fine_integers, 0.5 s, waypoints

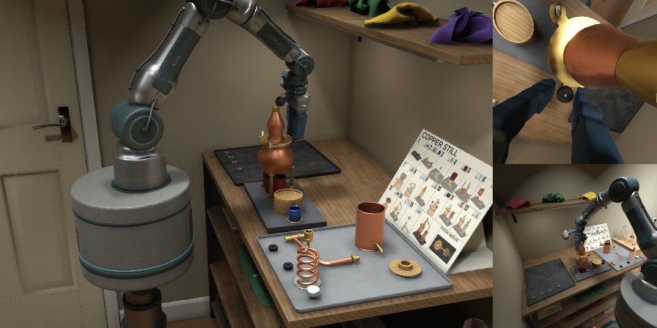R 561 188 228, -3 18 -98, -14 97 19, 34. Base. Camera -52 -1567 825, 23 90 -36, 97 -26 -2
56103,18823,22832,2257,-31063,-2911,3430,0,0,0

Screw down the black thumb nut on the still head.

55075,18227,22764,14372,-26843,-2501,3430,-1,-17,-2
